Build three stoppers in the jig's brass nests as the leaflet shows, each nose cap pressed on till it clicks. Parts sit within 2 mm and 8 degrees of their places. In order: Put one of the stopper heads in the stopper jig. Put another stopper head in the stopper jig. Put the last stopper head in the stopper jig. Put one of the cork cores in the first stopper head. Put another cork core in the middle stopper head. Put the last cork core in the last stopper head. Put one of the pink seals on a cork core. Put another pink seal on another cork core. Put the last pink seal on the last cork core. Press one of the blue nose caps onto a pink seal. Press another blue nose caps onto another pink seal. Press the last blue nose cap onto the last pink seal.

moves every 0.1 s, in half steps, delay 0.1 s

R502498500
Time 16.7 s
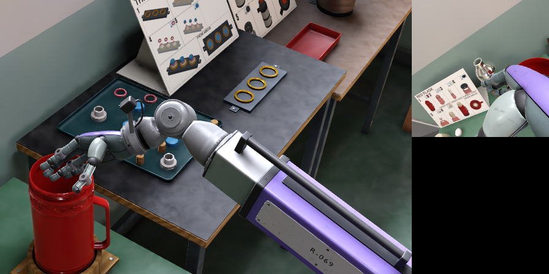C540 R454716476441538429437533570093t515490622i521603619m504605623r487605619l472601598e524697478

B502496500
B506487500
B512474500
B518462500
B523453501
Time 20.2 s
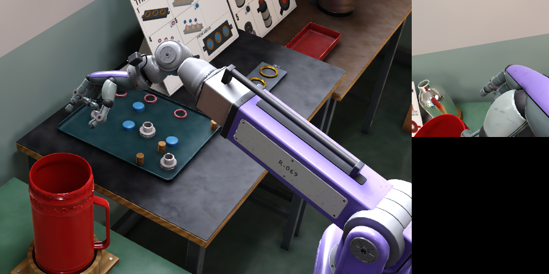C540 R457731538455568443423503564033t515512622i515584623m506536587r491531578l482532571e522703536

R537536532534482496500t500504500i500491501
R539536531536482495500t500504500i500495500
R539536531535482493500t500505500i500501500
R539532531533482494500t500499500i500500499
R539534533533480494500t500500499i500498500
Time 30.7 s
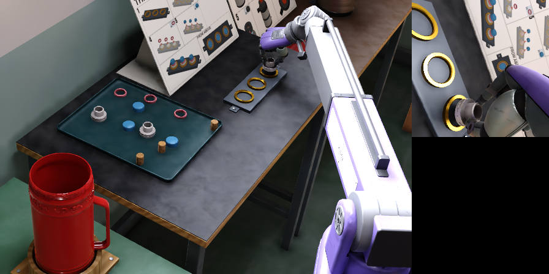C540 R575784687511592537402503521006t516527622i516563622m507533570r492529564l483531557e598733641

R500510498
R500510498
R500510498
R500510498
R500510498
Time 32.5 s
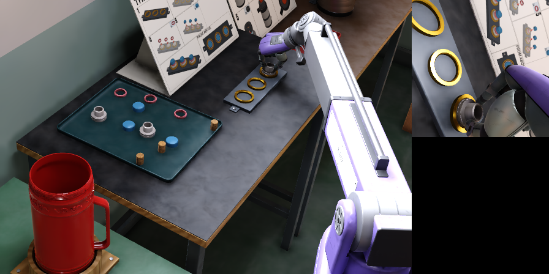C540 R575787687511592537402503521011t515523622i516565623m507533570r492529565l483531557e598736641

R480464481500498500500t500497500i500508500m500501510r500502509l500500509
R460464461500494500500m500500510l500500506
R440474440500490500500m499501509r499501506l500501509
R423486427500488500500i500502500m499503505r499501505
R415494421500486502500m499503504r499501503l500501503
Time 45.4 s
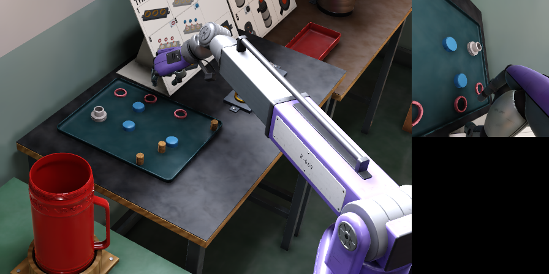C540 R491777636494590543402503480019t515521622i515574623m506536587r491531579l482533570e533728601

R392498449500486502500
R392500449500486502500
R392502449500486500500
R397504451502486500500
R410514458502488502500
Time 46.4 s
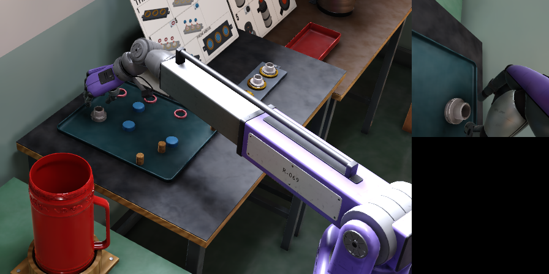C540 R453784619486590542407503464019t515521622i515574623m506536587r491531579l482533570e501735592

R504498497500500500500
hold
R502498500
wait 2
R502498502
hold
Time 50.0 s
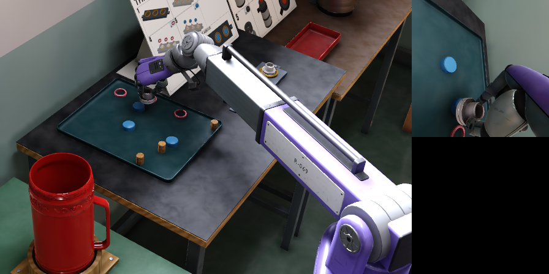C540 R491779631493590544402502478005t515528622i515565623m507532576r492528569l484530559e533731597

R611498536500512498500t501510497i501490498m500499496r500500496l500501498
R611498536500512500500t501511497m500500496r500500496
R608498534502512500500
R608498534502512498500m500501498r500500497
R609498536500514498500m500500498
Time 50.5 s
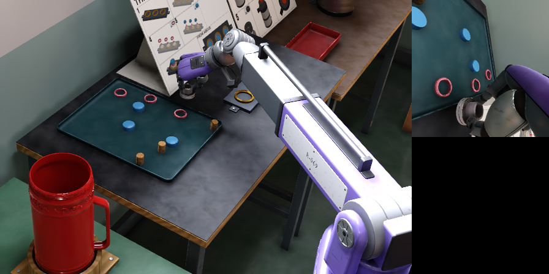C540 R519779640497589545401503489005t515529621i515565623m507532571r492528565l483531557e556731601

R609498536500514498500
R608498534500512500500
R608500534500512500500
R600504534500512498500
R587508528500512498500
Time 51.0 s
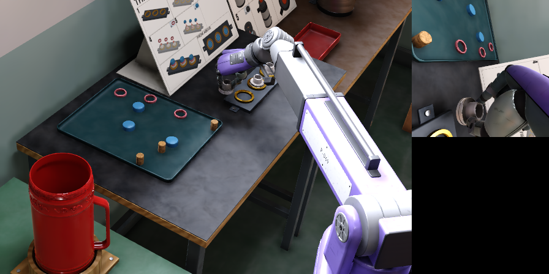C540 R548780650503590544400503500005t515529621i515565623m507532570r492528565l483531556e578731606

R565514520
R539518511502504500500
R517516505
R504508499500502498500
hold
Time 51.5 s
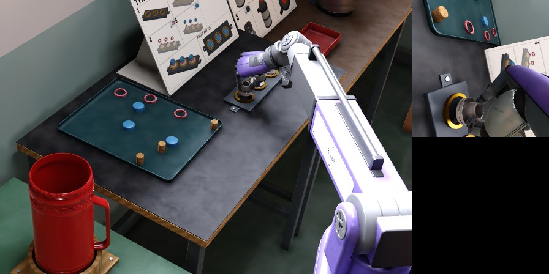C540 R556783653504590544400503503005t515529621i515565623m507532570r492528565l483531556e585734608

hold
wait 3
R497498496
hold
hold
hold
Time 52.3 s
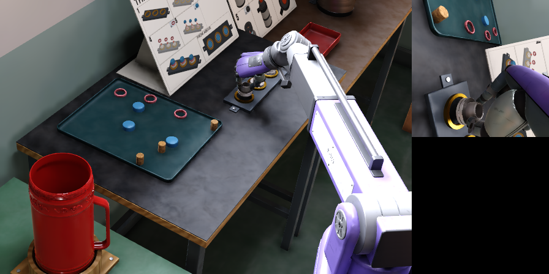C540 R555783652505590544400503504005t515529621i515565623m507532570r492528565l483531556e584734608

hold
R500502500500500502500
R500508500501500504500
R502510500499500504500
R502510500499500504500
R502510500
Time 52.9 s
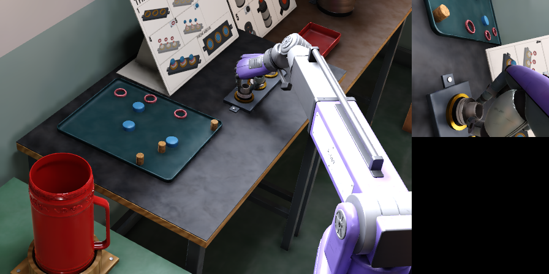C540 R555786653502590543400500504005t515529621i515565623m507532570r492528565l483531556e585736608

R500510498
R500510498
R500510498
hold
hold
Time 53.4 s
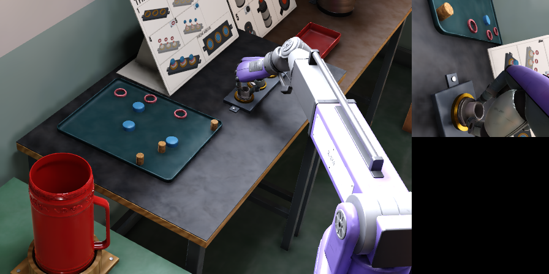C540 R555787652502590543400500504005t515529622i515565623m507532570r492528565l483531556e586738608

R498498500
hold
hold
R500502500
hold
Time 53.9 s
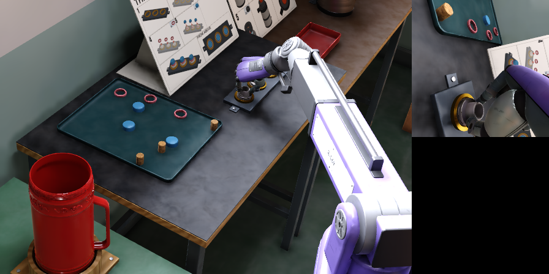C540 R555787652502590543400500504005t515528622i515565623m507532570r492528565l483531556e586738608

hold
hold
R500500498
R502502498
R502506498
R500506498
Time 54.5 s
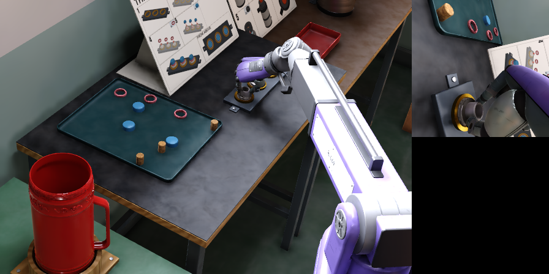C540 R555788652502590543400500504005t515529622i515565623m507532570r492528565l483531556e586738608

R500504498
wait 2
Rt502505499i501494499
R500500498t500501500i500499500r500500499
Rt500499500i500501500r500500499
Rr499500500
Rt500499500i500501500r499500500
R500496500t500499500r500500499
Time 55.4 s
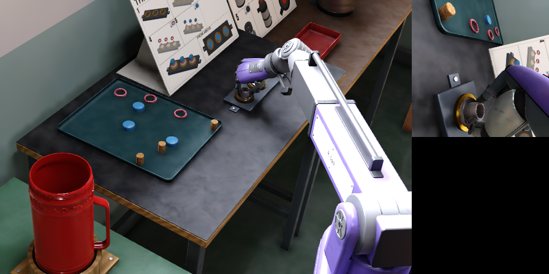C540 R555788652502590543400500504007t514527622i515567623m507532570r492528565l483531557e586739608

R500486500t500497500i500503500r500500499
R499474496
R491460483i500503500m500500503r500500502l500500502
R479450467500498498500t501499500r500501505
R463456444498496498500m500502511r500501505l499500507
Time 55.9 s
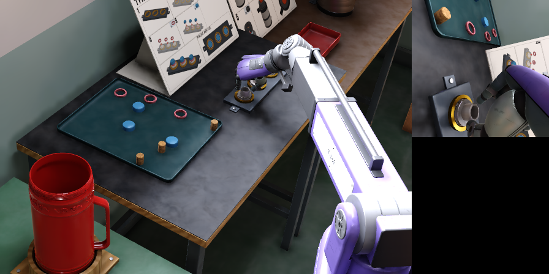C540 R554783650502590543400500504011t514524622i515570623m507532571r492528566l483531557e584733605

R453472424496494499500i500501500m500502507r500501504l499501510
R446484413498494498500r499502508l499501510
R444494411498494498500m499501506r500501504l500500505
R444502411496496499500r500501503l501501504
R444508413496496499500m499501505r500501502
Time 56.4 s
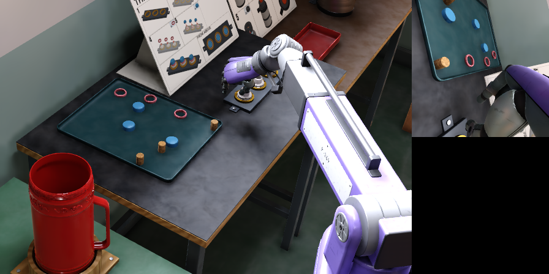C540 R541778629502591541400502499013t515524622i515571623m506534583r492530575l482531568e574729588

R453518424496496499500m500501503l500501502
R464528442498494498500m500501502l500501502
R479530467m500501502
R489524484498498500500m500501501
R497514494m500501501
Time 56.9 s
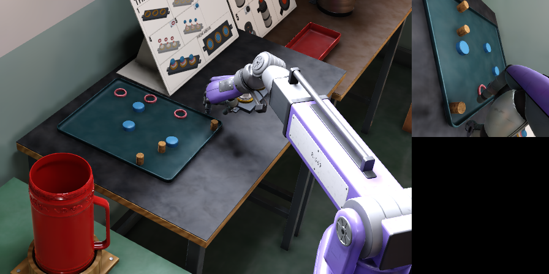C540 R533784616501592540400503496014t515524622i515571623m506535586r492531578l482532570e568733577

hold
hold
hold
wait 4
R502512500
R502522500
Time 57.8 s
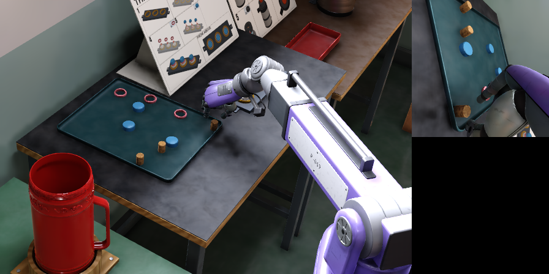C540 R533785616501592539400503496014t515524622i515571623m506536587r492531578l482532570e568734577

R502524498
R502520498
hold
hold
hold
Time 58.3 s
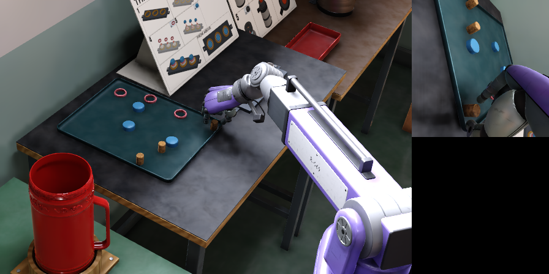C540 R533789616501592539400503496014t515524622i515571623m506536587r492531578l482532570e568738577

R500500500t500501500i500495499
R498502500t500504500i500492499
hold
R500500498t500504500i500499500
Rt500504500i500500501
hold
Rt500504500i500499500
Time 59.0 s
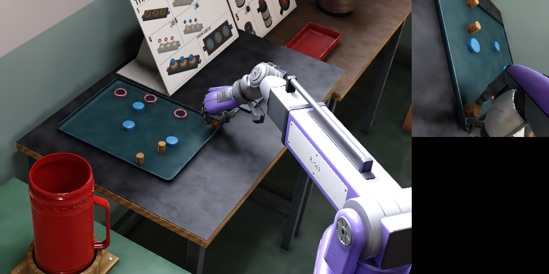C540 R533790616501592539400503496005t515530622i515565623m506536587r492531578l482532570e568738577

R500496500t500501500
R500488500t500505499i500495499m500500499r500500499l501500500
R500478500t501507498i501492499m500498496r500499496l501499496
R505458507500502500500l502499496
R512442520500504500500t501507498m500498496r500499496
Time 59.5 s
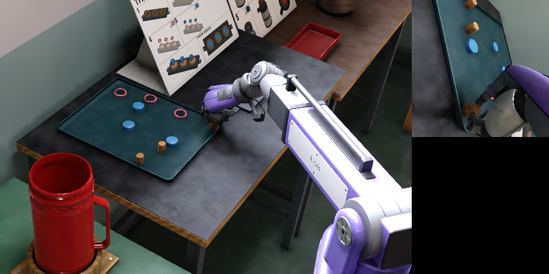C540 R533787616501592539400503496002t515532622i516563622m506535585r492531576l482532568e568735578

R530440549500506500500t501508498i501493499m500498496r500499496l502500496
R545450575500508500500m500498496r500499496l501499496
R555466595500510500500m501499496r500499496
R560482600500512500500m501499496r500499496l501500497
R562492602502510500500
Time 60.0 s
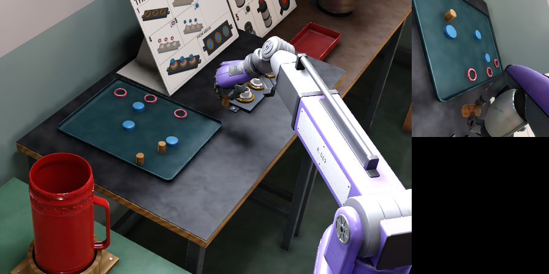C540 R543775632504592538400503502000t515532622i516562622m507533579r492529571l483530562e576726594

R560496600502510500500m500499496r500499496l500500498
R560498600502510500500
R561500602502512500500
R560500600502510500500m500501498r500500497
R560498600502510500500
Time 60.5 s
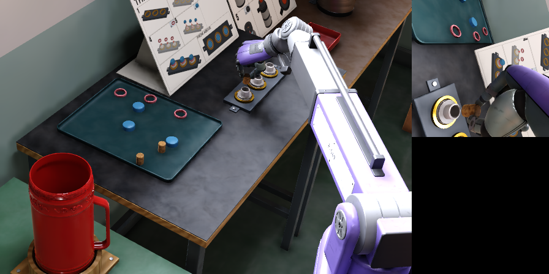C540 R560775661507592538401503512000t515532622i516562622m507532574r492528567l483530559e587726617

R560498600502510498500
R560498598502512498500
R552504588500510500500
R542510571500508500500
R527516546502504500500
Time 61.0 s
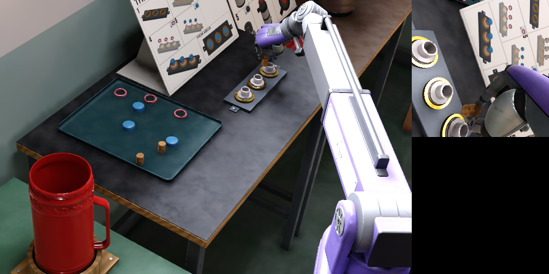C540 R573776682510592537402503519000t515532622i516562622m507533573r492528567l483530559e597727638

R514518522
R505512505502502500500
hold
hold
R500498498
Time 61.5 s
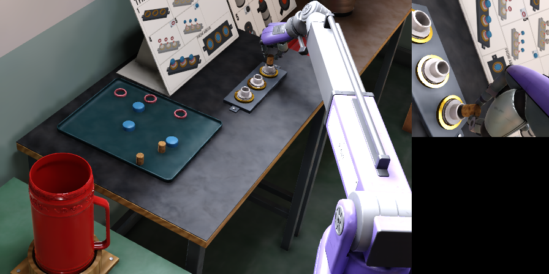C540 R575779687511592537402503521000t515532622i516562622m507533573r492528567l483530559e598729641

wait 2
R502500498
R504500497
R502500498
R500502498
R500506498
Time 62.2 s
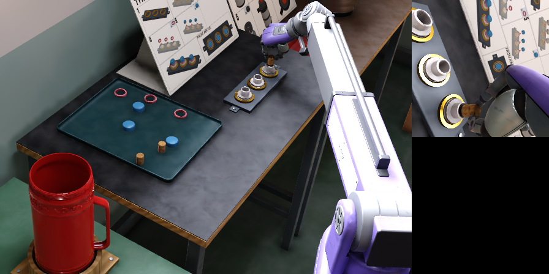C540 R576780687511592537402503521000t515532622i516562622m507533573r492528567l483530559e599730641

R500510498
R500510498
R500510498
R500508498
R500510498
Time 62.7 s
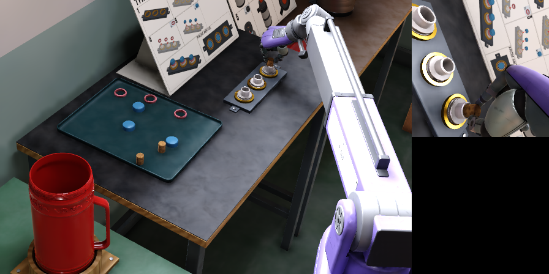C540 R576783687511592537402503521000t515532622i516562622m507533573r492528567l483530559e599733641

R500510498
R500506498
R500502498
hold
hold
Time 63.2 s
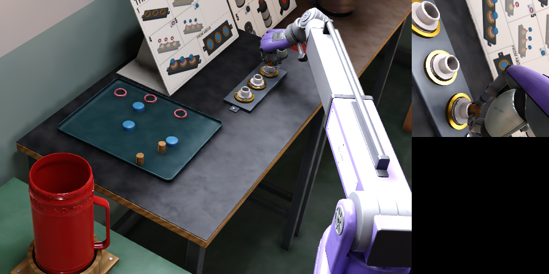C540 R576785687511592537402503521000t515532622i516562622m507533573r492528567l483530559e599734641

hold
hold
hold
R497498496
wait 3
R500496498t501504499i500497500r500500499
R500494498t500499500i500499500r500501500
Ri500501500r499500500
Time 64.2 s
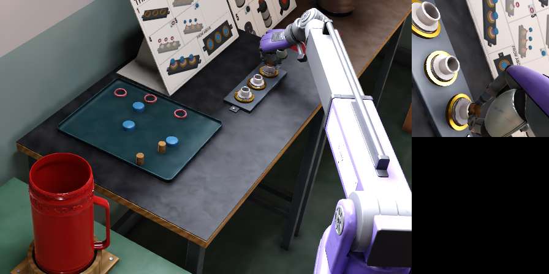C540 R576785687511592537402503521001t515532622i516562622m507533573r492528567l483530559e599734641

Rr500500499
Rt500499500i500502500r500500499
R500496498
R497488494t500495500i499505501m500500501r500500501
R491478485t500494500i499507501m500502504r500500503l500500502
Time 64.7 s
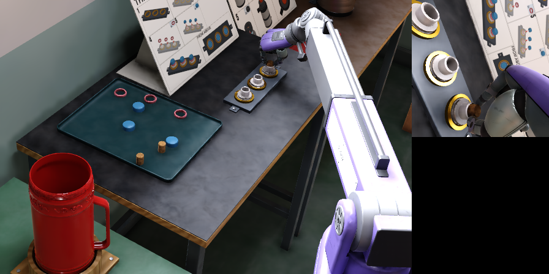C540 R576784687511592537402503521004t515530622i516564623m507533573r492529567l483530559e599734641

R475476466500496500500m499502510r499501505l500501508
R457480445500492500500r499501506
R440488424500488500500m499502505r499502506l500501505
R432494411500486500500m500501503r500502504
R429498406500484500500m500501503r500501503l500501502
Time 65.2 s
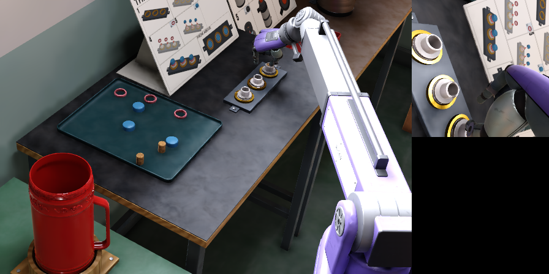C540 R566780675509592538401503515014t515524622i515571623m506535582r491530575l482531566e590730628

R427500406500486500500l500501504
R427500408498486500500m500501502
R427498406498486500500m500501502
R429498408498486500500
R429498408500486500500m500500501
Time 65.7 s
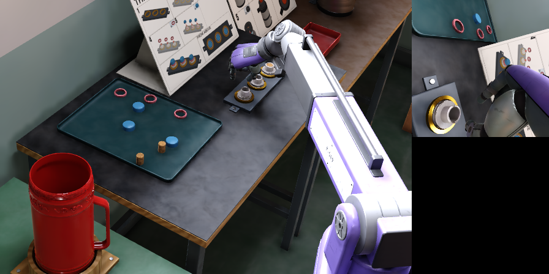C540 R546780650504592539400504502015t515524622i515571623m506537586r492531578l482532570e577730608

R427498406500484500500
R427498406498484502500
R427498406498486502500
R429498408498486500500
R430498410498486500500
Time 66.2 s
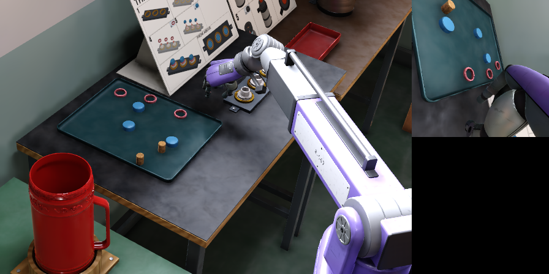C540 R530780629500592539400503491015t515524622i515571623m506536587r492531578l482532570e564730589

R430500410498486500500
R429500408500486500500
R429498408500484500500
R429498408498484502500
R430500410498486502500
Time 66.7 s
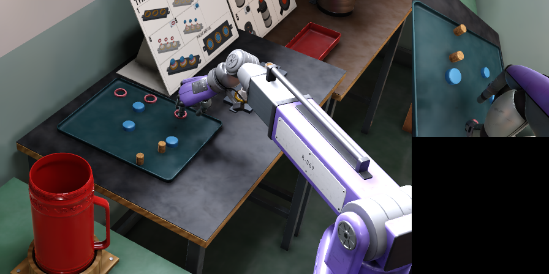C540 R512780606495592539402504478015t515524622i515571623m506536587r492531578l482532570e550730571

R438506420498488500500
R451512434500490500500
R467518457498492502500
R483518477
R494512491498498500500
